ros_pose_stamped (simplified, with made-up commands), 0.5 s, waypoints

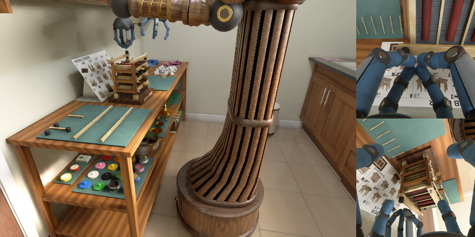R 516 -458 1178, 12 23 -97, -28 94 19, 140, tips 0 -80 179, 79 0 179, 0 79 179, -79 0 179. L 677 -264 1124, 6 -5 -100, -64 77 -8, 11, tips 0 17 175, 13 0 173, 0 -13 173, -12 0 173. Base. Camera 165 1143 1302, 10 -89 -44, -99 -11 0
right_pose: {position: {x: 0.5164, y: -0.4578, z: 1.1783}, orientation: {x: -0.136, y: 0.982, z: 0.108, w: 0.074}}
right_gripper: {position: 0.1395}
right_thumb: {thumb_x: 0.0000, thumb_y: -0.0798, thumb_z: 0.1787}
right_index: {index_x: 0.0793, index_y: -0.0002, index_z: 0.1787}
right_middle: {middle_x: 0.0001, middle_y: 0.0793, middle_z: 0.1785}
right_ring: {ring_x: -0.0791, ring_y: -0.0001, ring_z: 0.1788}
left_pose: {position: {x: 0.6775, y: -0.2645, z: 1.1244}, orientation: {x: -0.341, y: 0.939, z: -0.036, w: 0.020}}
left_gripper: {position: 0.0109}
left_thumb: {thumb_x: 0.0000, thumb_y: 0.0173, thumb_z: 0.1747}
left_index: {index_x: 0.0133, index_y: 0.0004, index_z: 0.1730}
left_middle: {middle_x: 0.0001, middle_y: -0.0132, middle_z: 0.1733}
left_ring: {ring_x: -0.0125, ring_y: 0.0002, ring_z: 0.1732}
base: {forward: 0.0000, left: 0.0000, turn_left: 0.000}

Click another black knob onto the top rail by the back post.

right_pose: {position: {x: 0.5169, y: -0.4572, z: 1.1782}, orientation: {x: -0.136, y: 0.982, z: 0.107, w: 0.074}}
right_gripper: {position: 0.1398}
right_thumb: {thumb_x: 0.0000, thumb_y: -0.0801, thumb_z: 0.1787}
right_index: {index_x: 0.0794, index_y: -0.0002, index_z: 0.1785}
right_middle: {middle_x: 0.0001, middle_y: 0.0796, middle_z: 0.1785}
right_ring: {ring_x: -0.0795, ring_y: -0.0001, ring_z: 0.1788}
left_pose: {position: {x: 0.6782, y: -0.2154, z: 1.1256}, orientation: {x: -0.341, y: 0.939, z: -0.033, w: 0.015}}
left_gripper: {position: 0.0292}
left_thumb: {thumb_x: 0.0000, thumb_y: 0.0244, thumb_z: 0.1787}
left_index: {index_x: 0.0246, index_y: 0.0005, index_z: 0.1783}
left_middle: {middle_x: 0.0001, middle_y: -0.0245, middle_z: 0.1787}
left_ring: {ring_x: -0.0247, ring_y: 0.0002, ring_z: 0.1787}
base: {forward: 0.0001, left: 0.0001, turn_left: 0.000}
